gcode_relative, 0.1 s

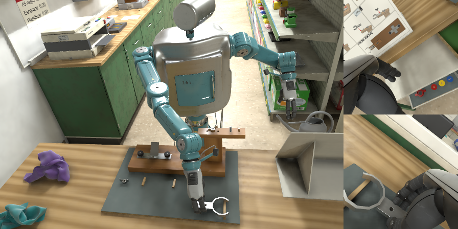R 745 -59 30, 3 15 -99, 97 -23 0, 21, tips 16 29 124, 24 65 125, 6 65 125. L 330 388 82, -13 0 -99, -99 0 13, 96, tips 15 12 123, 21 -106 124, 4 -106 125. Base. Camera 1286 -90 812, -81 -4 -58, 5 99 -13

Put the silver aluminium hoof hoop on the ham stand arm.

T1 G91 G1 X0.0 Y0.0 Z11.7 A0.0 B0.0 C0.0 S5.8
